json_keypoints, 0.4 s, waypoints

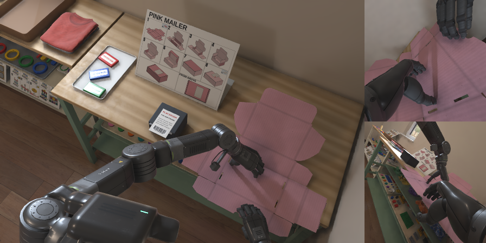R 393 -175 745, 40 36 -84, 63 56 54, 52, tips 15 13 124, 21 81 125, 4 81 125, -12 81 122, -27 83 110. L 570 -105 760, 17 -1 -99, -2 100 -1, 83, tips 15 2 125, 21 -96 125, 4 -96 125, -12 -97 122, -27 -97 106. Base. Camera -14 -135 1924, 48 25 -84, 47 -88 1
{"right": {"points": [345.4, -218.3, 846.3, 370.6, -195.5, 725.7, 415.9, -154.9, 764.4], "thumb": [15.1, 13.4, 124.1], "index": [20.9, 80.6, 125.4], "middle": [4.0, 80.5, 125.3], "ring": [-12.4, 81.3, 121.7], "little": [-27.4, 83.2, 109.6]}, "left": {"points": [549.8, -104.4, 878.7, 569.3, -53.5, 759.9, 570.9, -157.0, 760.9], "thumb": [15.3, 2.3, 124.6], "index": [20.9, -96.2, 125.2], "middle": [4.2, -96.2, 125.1], "ring": [-12.5, -96.9, 121.8], "little": [-27.5, -97.0, 106.0]}, "base": [0.0, 0.0, 0.000]}

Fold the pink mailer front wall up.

{"right": {"points": [343.3, -217.6, 847.7, 368.6, -195.1, 727.1, 413.9, -154.4, 765.8], "thumb": [15.2, 13.4, 124.0], "index": [20.9, 80.2, 126.1], "middle": [4.0, 80.1, 125.8], "ring": [-12.4, 80.6, 121.7], "little": [-27.3, 83.3, 109.5]}, "left": {"points": [550.2, -103.2, 864.4, 570.1, -52.6, 745.5, 572.0, -156.1, 746.9], "thumb": [15.3, 2.0, 124.6], "index": [20.9, -96.1, 125.7], "middle": [4.2, -96.3, 125.1], "ring": [-12.5, -96.7, 121.8], "little": [-27.3, -97.3, 106.6]}, "base": [0.1, 0.0, 0.000]}
